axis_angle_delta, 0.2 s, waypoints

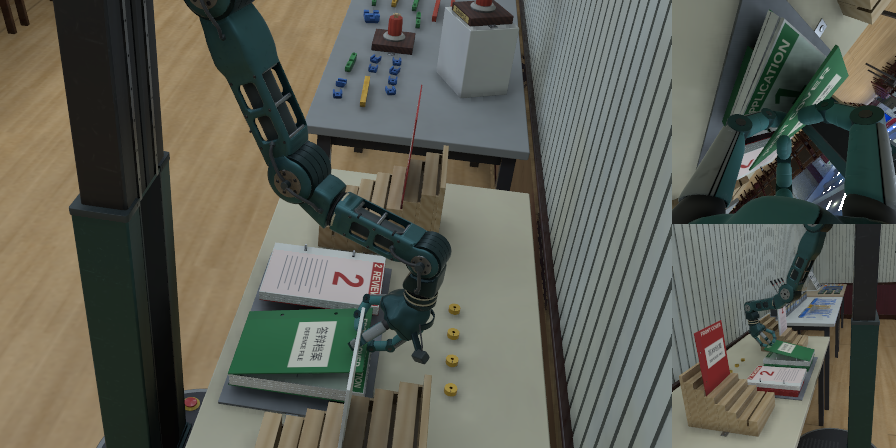R 365 -118 844, -67 0 -74, -74 0 67, 20, tips 0 -2 146, 23 13 137, -23 13 137. Base. Camera 445 -1264 1900, -10 82 -57, 99 16 6

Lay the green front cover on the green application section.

position: 0.2 0.0 -1.6; rotation: -0.03 -1.00 0.00 3.1; gripper: 2.4; thumb: 0.0 1.8 -1.5; index: -0.3 -0.2 0.0; middle: 0.3 -0.2 0.0
base: 0.0 0.0 0.0
